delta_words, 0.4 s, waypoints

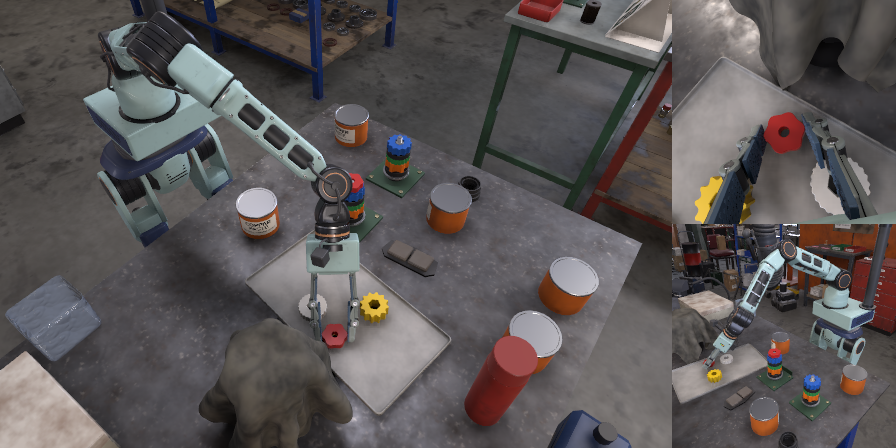R -8 822 439, 2 80 -61, -100 1 -2, 48. Base. Camera 851, 0 76 65, 100 1 0

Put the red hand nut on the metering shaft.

R right 1 up 32 away 3 ccw 1 close 9 B500500500
